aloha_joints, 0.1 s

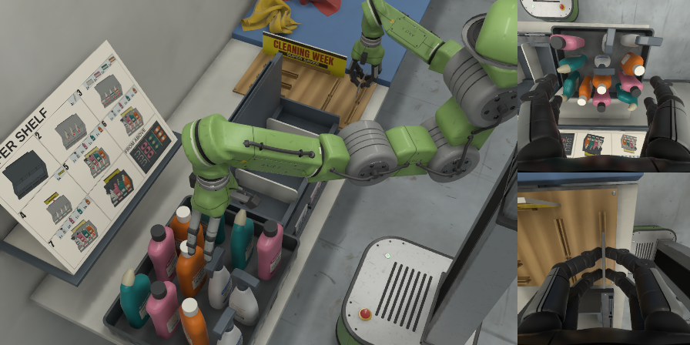R joints 18 -26 49 75 139 121 -59, 397 -299 81, 0 1 -100, -100 1 0, 0, tips 18 -7 146, 18 7 146, -18 7 146, -18 -7 146. L joints 39 10 78 29 107 162 -21, 462 501 346, 0 0 -100, 0 100 0, 126, tips 18 74 147, 18 -74 147, -18 -74 147, -18 74 147. Torso joints 836. Base. Camera 125 1020 1311, 26 -55 -79, -90 -43 0
[0.674, 0.179, 1.365, 0.510, 1.872, 2.835, -0.374, 1.00, 0.018, 0.074, 0.147, 0.018, -0.074, 0.147, -0.018, -0.074, 0.147, -0.018, 0.074, 0.147, 0.320, -0.450, 0.848, 1.301, 2.435, 2.104, -1.032, 0.00, 0.018, -0.007, 0.146, 0.018, 0.007, 0.146, -0.018, 0.007, 0.146, -0.018, -0.007, 0.146, 0.836, 0.000, 0.000, 0.000]

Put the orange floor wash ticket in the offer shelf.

[0.674, 0.180, 1.364, 0.510, 1.873, 2.834, -0.374, 1.00, 0.018, 0.074, 0.147, 0.018, -0.074, 0.147, -0.018, -0.074, 0.147, -0.018, 0.074, 0.147, 0.175, -0.511, 0.892, 1.373, 2.421, 2.206, -0.938, 0.00, 0.018, 0.007, 0.139, 0.018, -0.013, 0.135, -0.018, -0.016, 0.134, -0.018, 0.015, 0.134, 0.836, 0.000, 0.000, 0.000]
